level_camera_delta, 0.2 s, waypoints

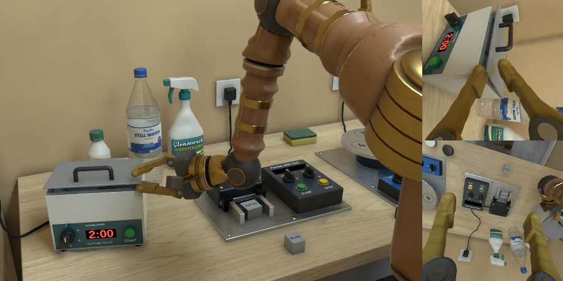R 234 123 814, 0 100 0, -92 0 -39, 100. L -137 416 778, -91 26 31, -24 -97 8, 18. Camera 1483, 0 39 92, 100 0 0

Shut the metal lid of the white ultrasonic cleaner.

R500500500500500500500 L510506494500500500501
